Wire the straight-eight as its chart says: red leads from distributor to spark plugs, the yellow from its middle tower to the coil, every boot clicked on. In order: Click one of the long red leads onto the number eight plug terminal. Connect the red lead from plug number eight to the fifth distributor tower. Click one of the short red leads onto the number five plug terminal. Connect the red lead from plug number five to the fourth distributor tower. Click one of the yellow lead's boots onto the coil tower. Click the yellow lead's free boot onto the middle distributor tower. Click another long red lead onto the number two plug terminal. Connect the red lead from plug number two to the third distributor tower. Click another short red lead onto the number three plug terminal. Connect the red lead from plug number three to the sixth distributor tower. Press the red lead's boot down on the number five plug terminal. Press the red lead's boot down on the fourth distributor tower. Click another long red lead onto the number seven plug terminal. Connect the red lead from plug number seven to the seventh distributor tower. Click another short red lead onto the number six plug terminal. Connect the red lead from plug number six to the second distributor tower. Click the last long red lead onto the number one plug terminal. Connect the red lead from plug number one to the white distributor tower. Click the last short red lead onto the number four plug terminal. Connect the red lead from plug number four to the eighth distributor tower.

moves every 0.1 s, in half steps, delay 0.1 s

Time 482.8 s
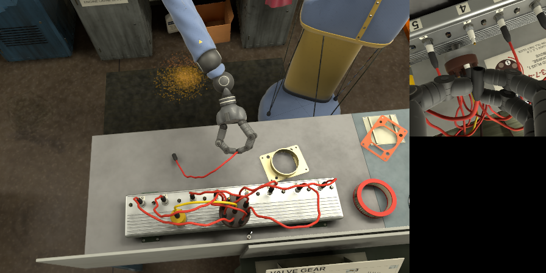C566 R524785358519540410593463503009t500483658i515515659m485514660e451695514

R520548456462494519500e520572392
R520540453465494517500e525572392
R518530451469496515500e527576407
R517522450473498513500e525582433
R514514447478498512500e525588450
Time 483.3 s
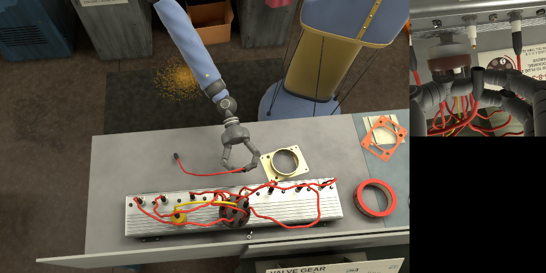C566 R529796344521515403597482518009t500483658i515515659m485514660e455713492

R513508446479500510500e527578451
R511506450480500509500
R510504457485500508500
R506502470490500505500
R503502489
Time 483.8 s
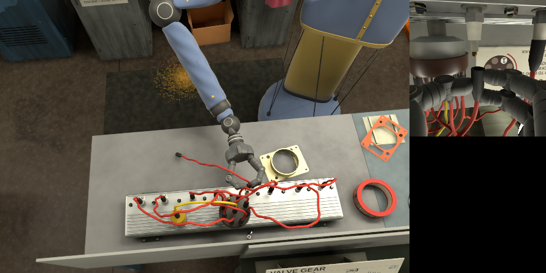C566 R533798330522500402598495522009t500483658i515515659m485514659e461729481

R500500500499502501500
hold
hold
hold
hold
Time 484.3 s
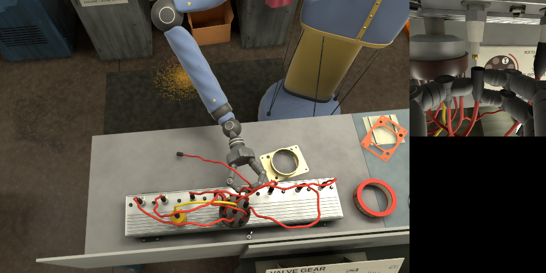C566 R533799328521498402598496521009t500483658i515515659m485514659e462731479

R494508503501500501500
R490516505502500504500
R492520506
R497520506
R500520503e512512476
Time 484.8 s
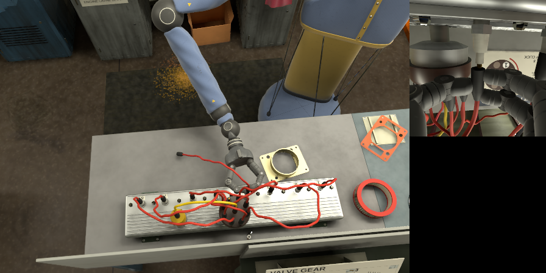C566 R532802328521499402598498521009t500483658i515515659m485514659e462732479

R500520503
R500520503
R499524504
R499522501
R499526501
